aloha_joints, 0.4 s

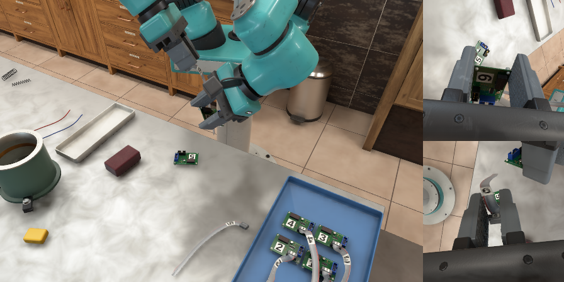R joints -19 31 94 16 47 -84, 617 -51 1072, 9 56 -82, 99 0 11, 16. L joints -15 47 77 32 52 127, 700 -2 1005, 4 -73 -69, -76 -47 46, 39. Camera 1184 95 1395, -72 -13 -68, -16 99 -1
[-0.254, 0.812, 1.337, 0.566, 0.908, 2.213, 0.41, -0.327, 0.535, 1.647, 0.283, 0.813, -1.475, 0.17]

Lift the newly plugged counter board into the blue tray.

[-0.208, 0.799, 1.282, 0.793, 1.004, 2.710, 0.28, -0.424, 0.604, 1.621, 0.291, 0.712, -1.399, 0.08]
